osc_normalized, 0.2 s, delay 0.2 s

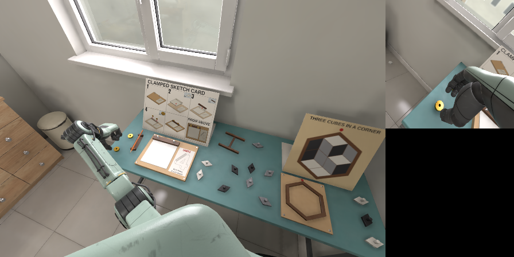R -138 702 824, 0 1 -100, 49 87 1, 43, tips 19 25 148, 31 87 150, 8 87 150, -13 49 80. Base. Head 68 48. Camera 59 74 1500, 25 62 -74, 93 -37 0

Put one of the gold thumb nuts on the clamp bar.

[-0.002, -0.003, -0.004, -0.008, -0.006, 0.000, 0.25, 0.000, 0.000, 0.000, 0.000, 0.000, 0.000, 0.000, 0.000, 0.000, 0.000, 0.000, 0.000, 0.000, 0.000, 0.000, 0.000, 0.000]
